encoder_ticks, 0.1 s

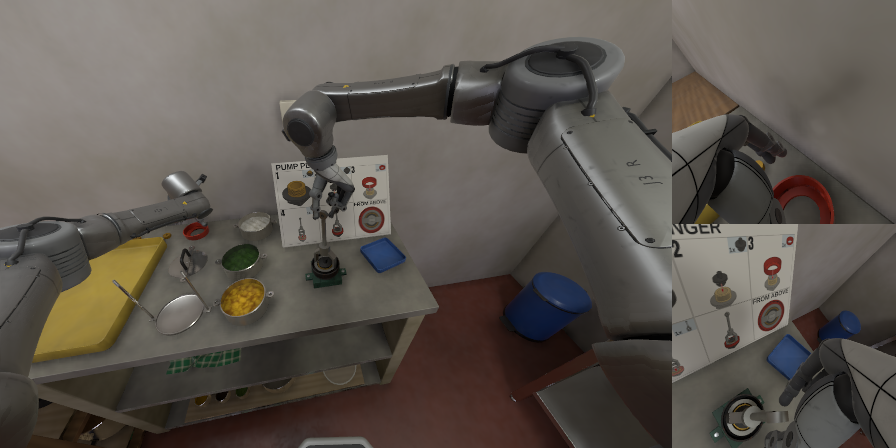R joints 108 34 -91 80 -81 90 -56, 596 21 257, -18 29 -94, 50 -80 -34, 18, tips 15 28 134, 16 75 135, 7 48 72, -12 46 65. L joints 65 54 -78 61 49 -69 117, 809 538 65, 23 -5 -97, -20 -98 0, 101, tips 9 8 134, 26 -109 136, 6 -111 135, -11 -43 72. Torso joints 697. Base. Camera 142 1 605, 76 -2 -65, -2 -100 0
3273,2429,1011,2961,1126,3074,1410,18,15,28,134,16,75,135,7,48,72,-12,46,65,2783,2666,1160,2742,2603,1267,3381,101,9,8,134,26,-109,136,6,-111,135,-11,-43,72,697,0,0,2048

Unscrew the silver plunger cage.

3281,2402,985,2919,1206,3121,1697,19,15,26,134,16,75,135,7,47,77,-10,45,70,2783,2667,1160,2743,2603,1266,3381,102,9,8,134,26,-110,136,6,-111,135,-11,-43,72,696,0,0,2048
